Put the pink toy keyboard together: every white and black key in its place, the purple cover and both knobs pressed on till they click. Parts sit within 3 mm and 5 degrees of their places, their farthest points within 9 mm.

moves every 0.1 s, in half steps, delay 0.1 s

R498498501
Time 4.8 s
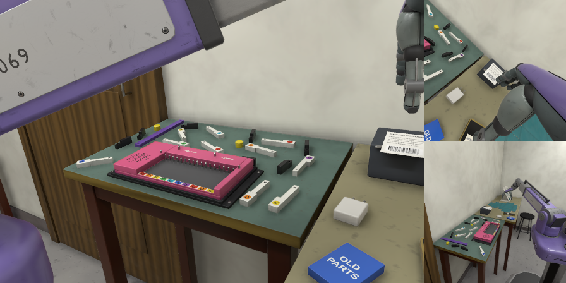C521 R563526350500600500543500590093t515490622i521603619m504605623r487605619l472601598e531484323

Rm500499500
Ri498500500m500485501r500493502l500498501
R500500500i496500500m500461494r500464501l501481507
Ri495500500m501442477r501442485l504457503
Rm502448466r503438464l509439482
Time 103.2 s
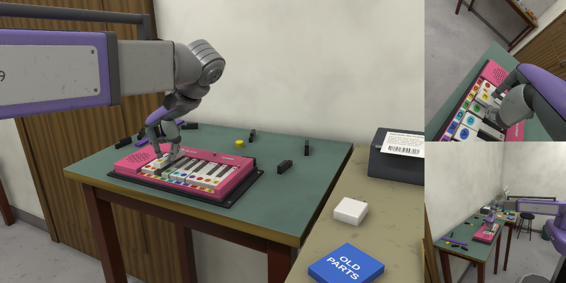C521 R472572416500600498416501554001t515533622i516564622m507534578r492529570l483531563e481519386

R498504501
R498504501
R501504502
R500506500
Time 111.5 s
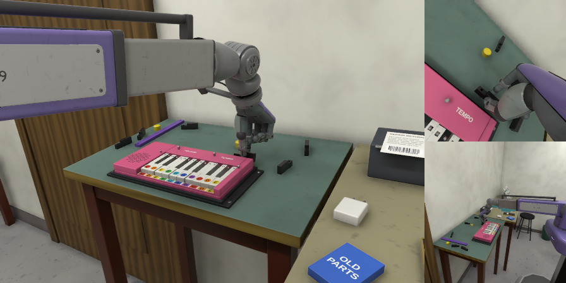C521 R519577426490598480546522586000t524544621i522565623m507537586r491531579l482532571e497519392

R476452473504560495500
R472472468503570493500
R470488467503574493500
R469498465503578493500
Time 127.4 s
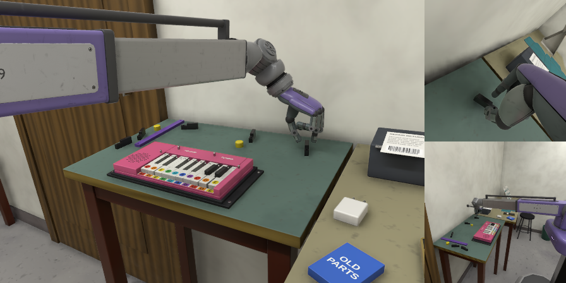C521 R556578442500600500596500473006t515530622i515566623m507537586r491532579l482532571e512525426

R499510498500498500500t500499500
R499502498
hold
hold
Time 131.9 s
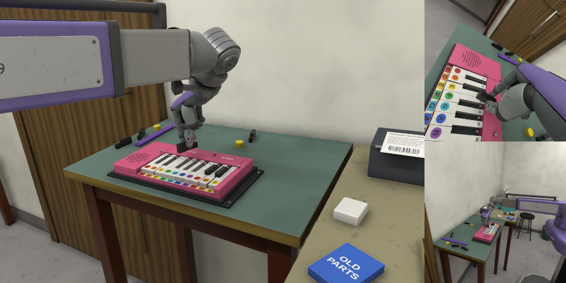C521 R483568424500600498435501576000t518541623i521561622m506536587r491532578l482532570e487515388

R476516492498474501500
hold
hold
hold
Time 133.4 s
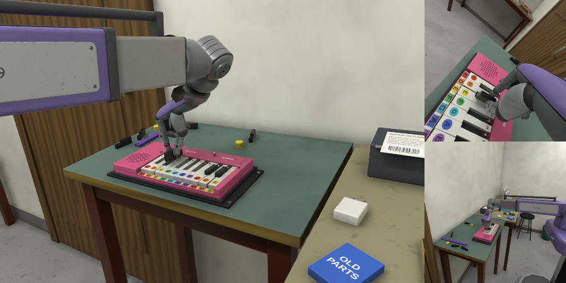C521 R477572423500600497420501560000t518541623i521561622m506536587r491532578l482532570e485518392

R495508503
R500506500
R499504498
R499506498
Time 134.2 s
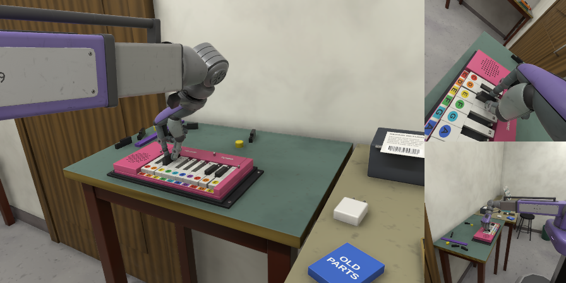C521 R475575424500600497421502561000t518541623i521561622m506536587r491532578l482532570e483521393

hold
Rt502494500i499503500
Rt504494499
Rt505495499
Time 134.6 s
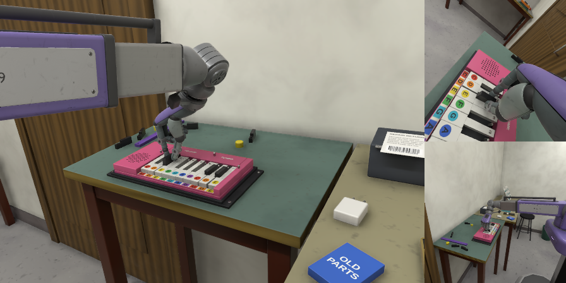C521 R475575424500600497421502561000t519540623i521562622m506536587r491532578l482532570e483521393

Rt502494500i500503500
Rt498497500i501503500
Rt496498500i501504500
Rt496500500
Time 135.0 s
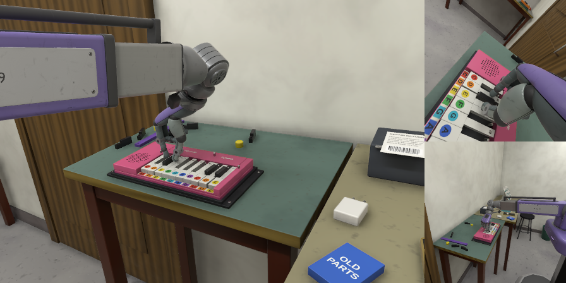C521 R475575424500600497421502561003t522533622i520566622m506536586r491532578l482532570e483521393

hold
hold
Ri500499500
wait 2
R494490506
R486480516i500501500
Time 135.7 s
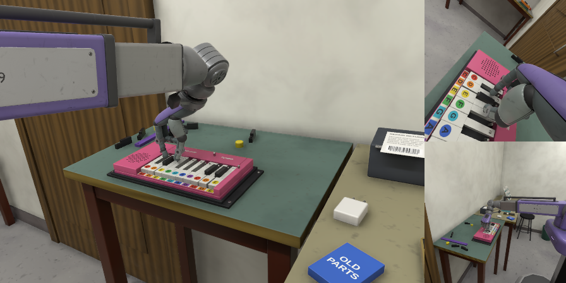C521 R475575424500600497421502561004t518533622i521567622m506536586r491532578l482532570e483521393

R468464539
R449456565
R434464587503500501500i500499500
R425480598i500499500
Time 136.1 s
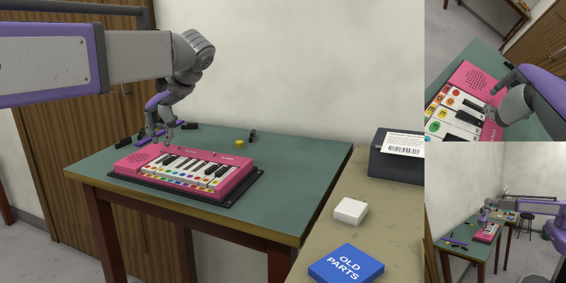C521 R468568434501600497421502561004t518533622i521568622m506536586r491532578l482532570e479516400

R420492601
R419498604503498501500
R419508604i500501500
R422520602504500500500
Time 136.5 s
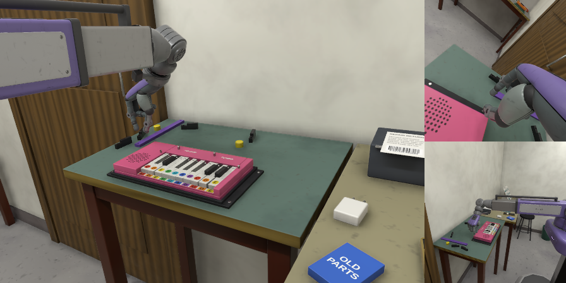C521 R452567455500600497420502560004t518533622i521567622m506536586r491532578l482532570e466514417

R429532590
R437538580506500501500i500499500
R456532554i500499500
R476520529
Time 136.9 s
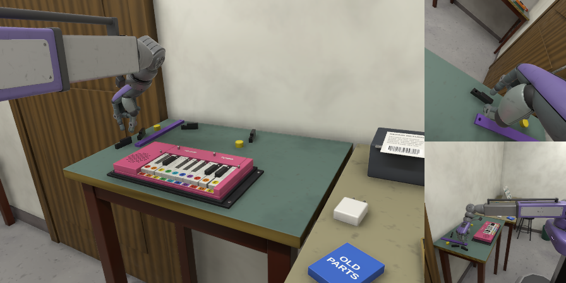C521 R438573473501600499420501560004t518533622i521568622m506536586r491532578l482532570e454519434

R492508510
Ri500501500
hold
hold
hold
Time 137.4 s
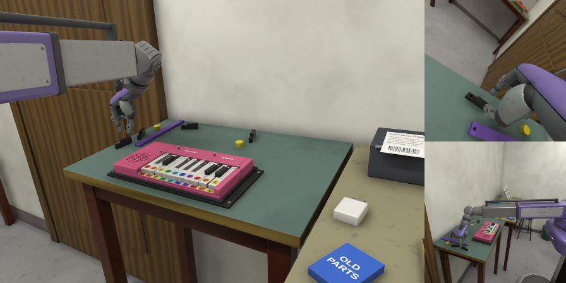C521 R435575476500600500420500560004t518533622i521568622m506536586r491532578l482532570e452522438

Ri500499500
R502498496
hold
R502498496
Ri500501500
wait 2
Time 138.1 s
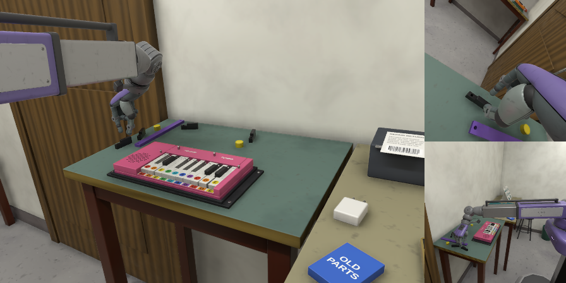C521 R436575475500600500420500560004t518533622i521568622m506536586r491532578l482532570e452522438

R498502494
R497510492500502500500i500499500
R496518490
R497524492500502500500
R498520494500502500500
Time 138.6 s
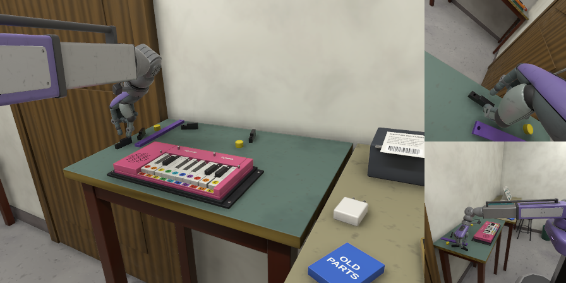C521 R435578475500600500421500561004t518533622i521567622m506536586r491532578l482532570e452524437

R501514497i500501500
R501508497
hold
R501498497
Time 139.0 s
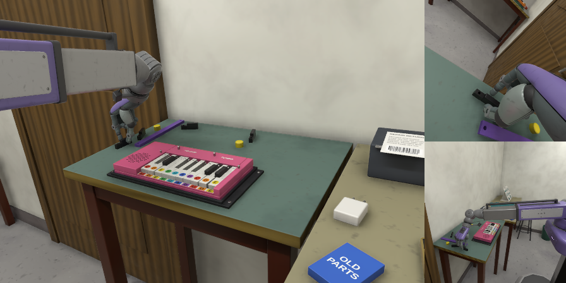C521 R435581474500600500421500562004t518533622i521568622m506536586r491532578l482532570e451527436

Ri500499500
hold
Rt502508500i501497500
Ri501496500
Ri501496500
Ri500495499
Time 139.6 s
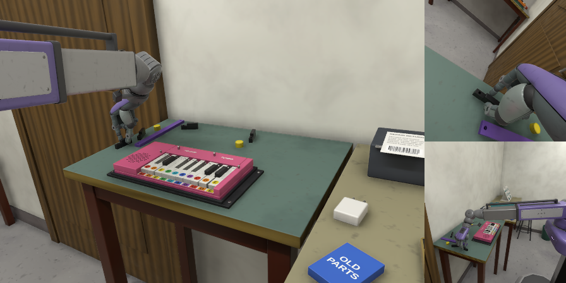C521 R435581474500600500421500562000t519538622i521565622m506536586r491532578l482532570e451527436

Ri500493498
Rt501502499
Rt501502499i500493498
Ri500495499
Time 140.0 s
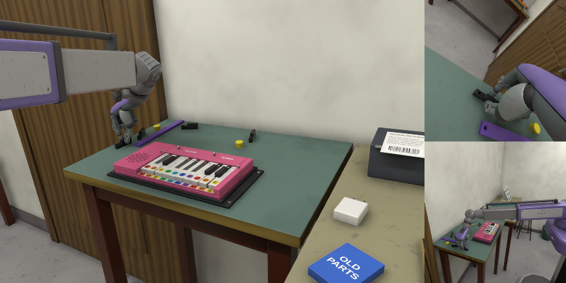C521 R435581474500600500421500562000t520539623i522561622m506536586r491532578l482532570e451527436

hold
Rt502505498
Rt502506498
hold
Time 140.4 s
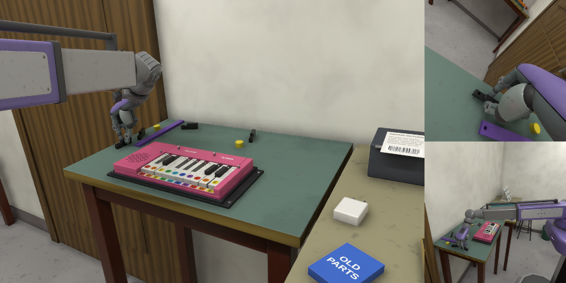C521 R435581474500600500421500562000t520538623i522560622m506536586r491532578l482532570e451527436

hold
R501488497
R502476496500502500500
R505454492500510500500
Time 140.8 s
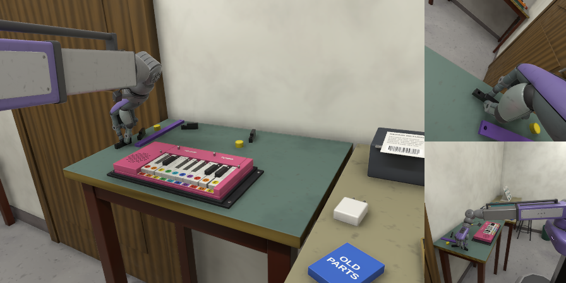C521 R435581474500600500421500562000t521539622i522561622m506536586r491532578l482532570e451526436

R509434487500520500500
R515430476500540500500
R521442465499558498500
R524464459499572498500
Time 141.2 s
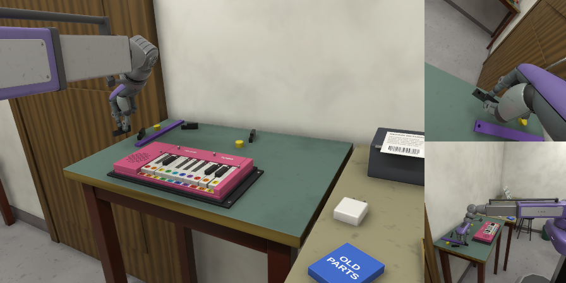C521 R437570472500600499431501573000t521539622i522561622m506536586r491532578l482532570e450517431

R525482458498576497500
R527494457498578497500
R527498457499578498500
R529500456499578498500
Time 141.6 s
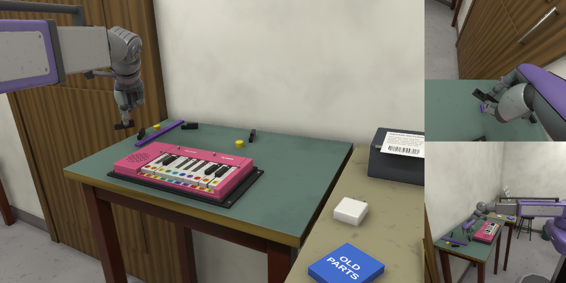C521 R442565464501600497476503597000t521539622i522561622m506536586r491532578l482532570e444512415

R527500457496576498500
R527498457496576498500
R527498457497578499500
R529498456497578499500
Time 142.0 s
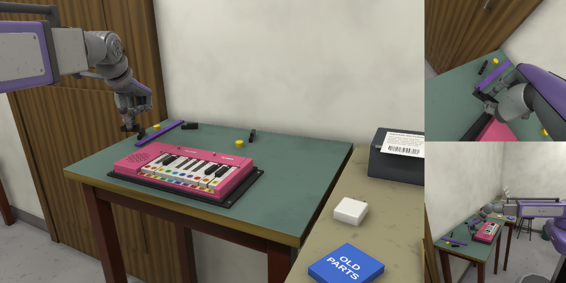C521 R447565455499600495530505595000t521539622i522561622m506536586r491532578l482532570e436512406

R528500458497578499500
R530500457497578499500
R529500456496578500500
R529498456496578500500
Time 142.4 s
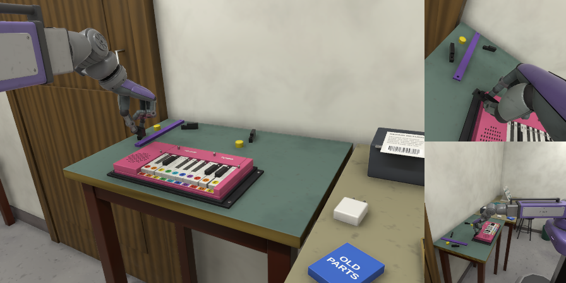C521 R453565447495600496575506566000t521539622i522561622m506536586r491532578l482532570e431512403

R528498458496578500500
R529500456496578500500
R529500456497578502500
R529502456497578502500
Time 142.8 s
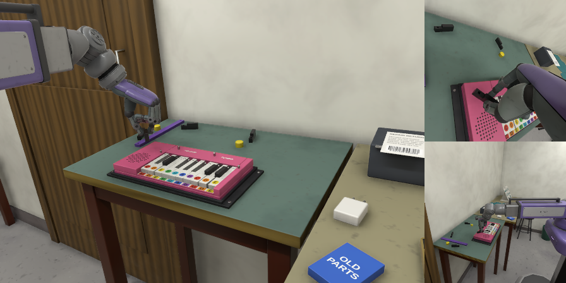C521 R459565438492600498598508517000t521539622i522561622m506536586r491532578l482532570e430511406

R529506456497576502500
R525518458497572502500
R522528464498562504500
R517526475498544501500
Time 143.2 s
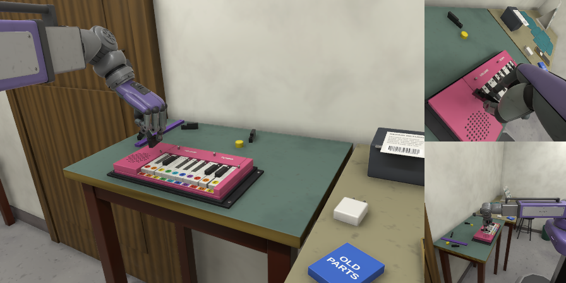C521 R464567430490600502593510465000t521539622i522561622m506536586r491532578l482532570e435512410

R509520485498526501500
hold
hold
hold
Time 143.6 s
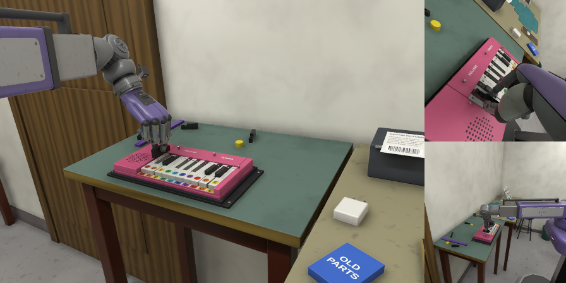C521 R466571427490599504583510446000t521539622i522561622m506536586r491532578l482532570e439516412

R501500497500500500500
hold
R505500497499498503500
R511504495498496511500
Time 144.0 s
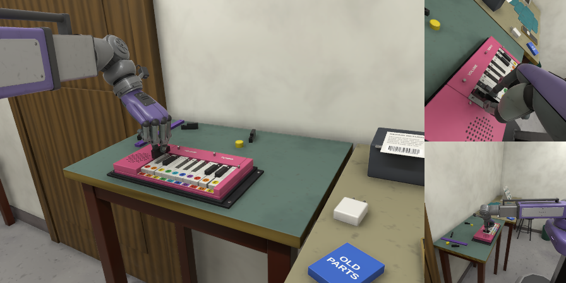C521 R466571426490599504583510446000t521539622i522561622m506536586r491532578l482532570e439516412

R513508494496494512500
R510508496
R503506498
R501504497
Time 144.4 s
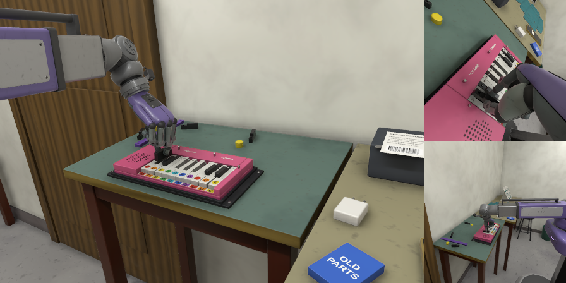C521 R468573426484599501584514448000t521539622i522561622m506536586r491532578l482532570e442516413

R501504497
hold
hold
hold
R500498500t502494499i500503500
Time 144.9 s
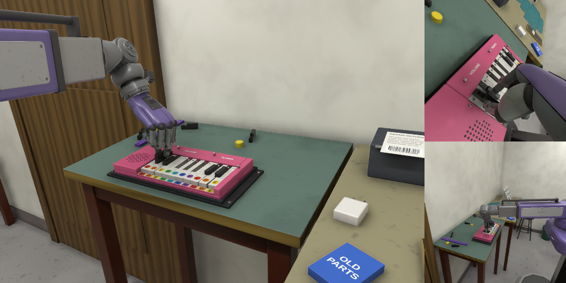C521 R468574426484599501584514448000t521539622i522561622m506536586r491532578l482532570e443517413

Rt503495499i499503500
Rt504495499i499503500
Rt500495500i499505500
Rt498498501i500501501
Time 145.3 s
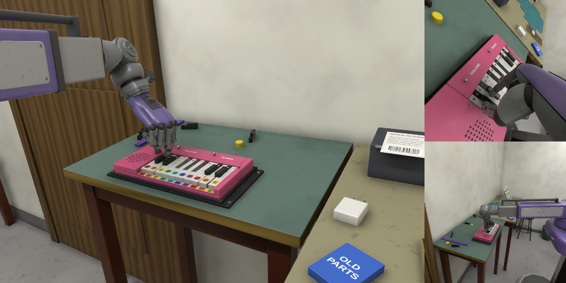C521 R468574426484599501584514448000t524534621i522563622m506536586r491532578l482532570e442517413

Rt496499501i499497500
Rt497501501i500497500
Rt498501500i500499500
Ri500499500
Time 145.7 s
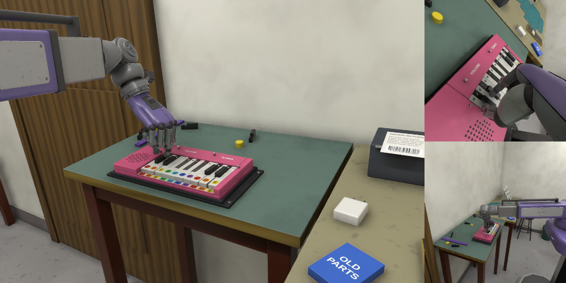C521 R468574426484599501584514448002t521532623i521563622m506536586r491532578l482532570e442517413

hold
Ri499500500
Ri500501500
hold
R499494503
R496486509500498500500i500499500
R485476533501492497500
R473468565501486494500
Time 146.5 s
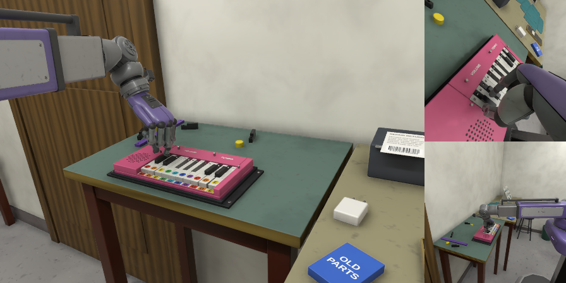C521 R468573427484599501585514448002t520533622i521563622m506536586r491532578l482532570e442516414

R460472594500480493500i500501500
R453484613500478493500
R450494619502476492500
R448498623502474492500i500499500
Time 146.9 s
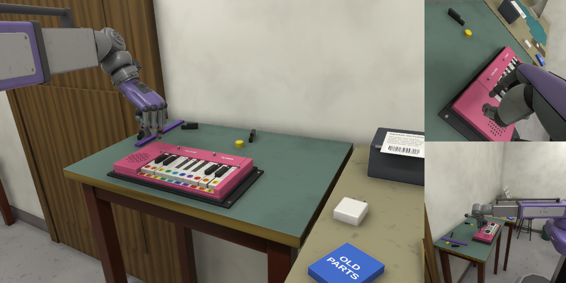C521 R460568444489599499591510459001t520533622i521563622m506536586r491532578l482532570e434513428

R448502623502474492500
R450506622504474491500i500499500
R453518615505476492500i500501500
R455530604505478492500
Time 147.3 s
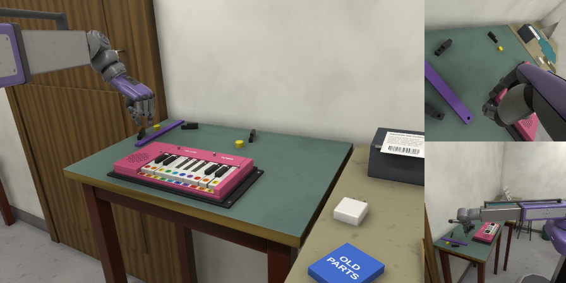C521 R450568470496600498597504476001t520533622i521562622m506536586r491532578l482532570e421515448

R464534582504482495500
R479526549503488498500i500499500
R492514521
R499504506502498499500i500499500
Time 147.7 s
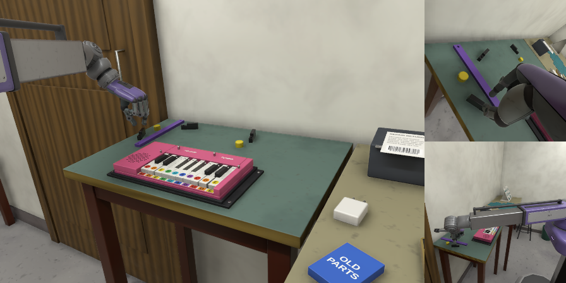C521 R442574487500600499599500488002t520533622i521563622m506536586r491532578l482532570e413521462

Ri500501500
hold
hold
R503512501t495497500i496506501l500501501
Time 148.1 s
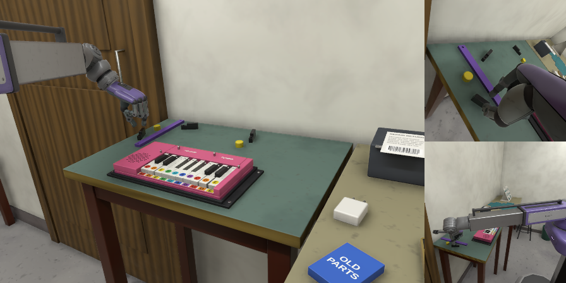C521 R442575488500600500599500489002t520533622i521563622m506536586r491532578l482532570e413522462

R504524502501498502500i494505501
R504528502i495502500
R502522499i498497500
R501512497
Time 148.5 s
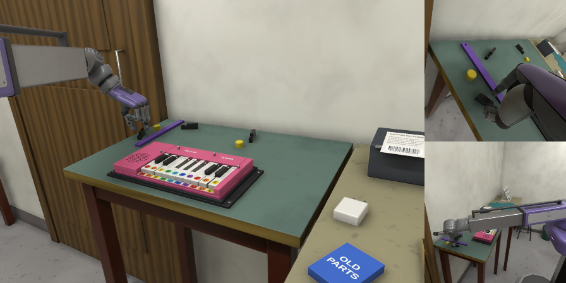C521 R442579489499600500600501490007t516530622i516568623m506536586r491532578l481532571e413525463

R501502497502500499500t499500500
hold
hold
Rt503507500i502495499
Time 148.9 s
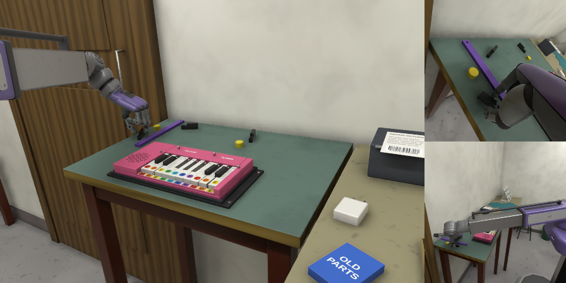C521 R442581489500600500600500490005t515530622i516565623m506536586r491532578l481532571e413527462

Rt503508500i502493499
Rt503508500i502493499
Rt502507499i502493498
Rt502509498i502493498
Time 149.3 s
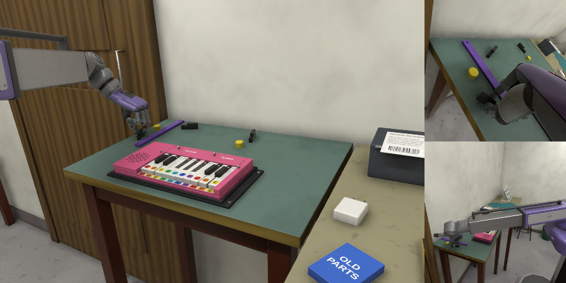C521 R442581489500600500600500490000t518537623i518559622m506536586r491532578l481532571e413527462

Rt502513496
Rt501513496
Rt500513496
hold
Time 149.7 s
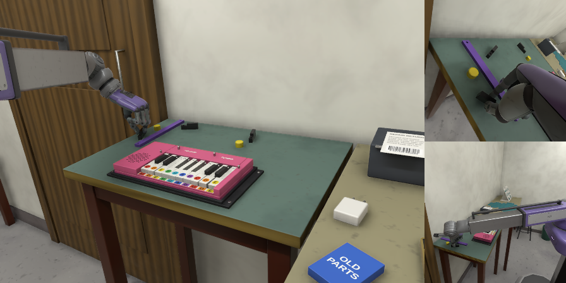C521 R442581489500600500600500490000t518539623i520560622m506536586r491532578l481532571e413527462

Rt501511496
hold
hold
R501488497
R502476496500498500500
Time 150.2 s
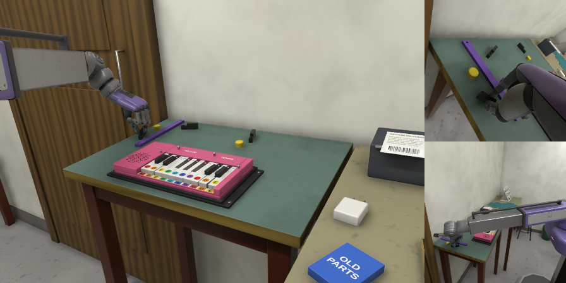C521 R442581489500600500600500490000t518540623i520561622m506536587r491532578l481532571e413527462

R507452488500490500500
R514434474500478500500
R529438453501456502500
R539458435501436502500
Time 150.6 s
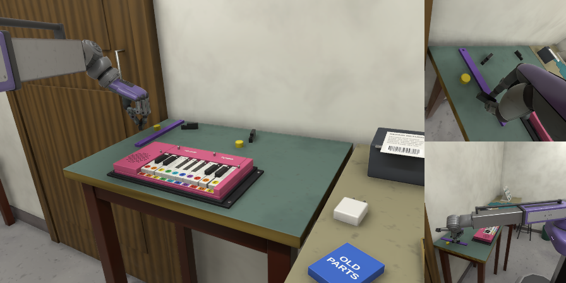C521 R444571486500600500600500501000t518540623i520561622m506536587r491532578l481532571e414520458

R547480425501426502500
R548492419501422502500
R550498418501420502500
R550498418501420502500
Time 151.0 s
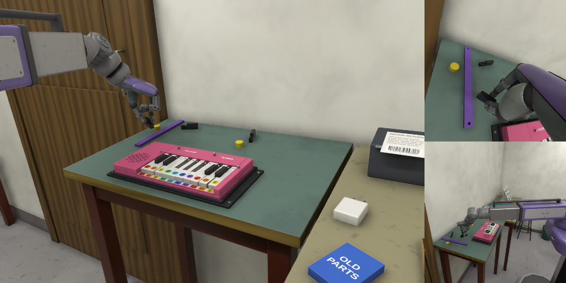C521 R454568471498600500586502551000t518540623i520561622m506536587r491532578l481532571e426515432

R551498420501422502500
R551498420500422500500
R549498421500420500500
R551498420498420501500
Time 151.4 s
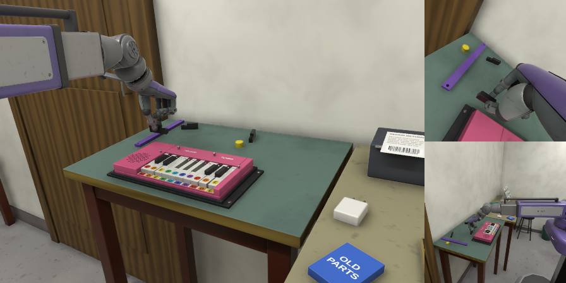C521 R464568455498600499546502589000t518540623i520561622m506536587r491532578l481532571e444515408

R550498423499420503500
R549500421499420503500
R549500421498418501500
R549500421498418501500
